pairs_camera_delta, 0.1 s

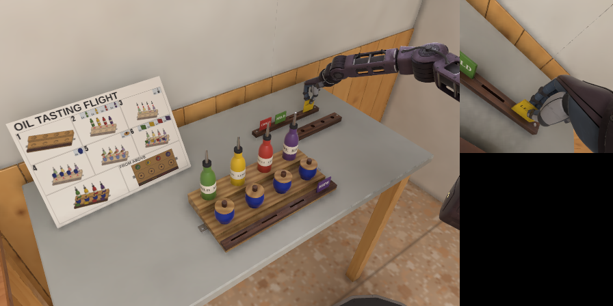R 304 -201 1293, 0 75 66, -54 -56 63, 0, tips 13 33 104, 20 45 105, 6 45 105, -8 34 49, -17 33 44. Base. Camera 766, 0 -75 -66

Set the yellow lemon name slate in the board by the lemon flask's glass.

position x=-2 y=-17 z=-28 rotation rx=-0.1 ry=+0.4 rz=+0.4 thumb thumb_x=+2 thumb_y=+12 thumb_z=-5 index index_x=-1 index_y=-6 index_z=-2 middle middle_x=-1 middle_y=-7 middle_z=-3 ring ring_x=+0 ring_y=+1 ring_z=-1 little little_x=+0 little_y=+1 little_z=-1 | base forward=+0 left=+0 turn_left=+0.0
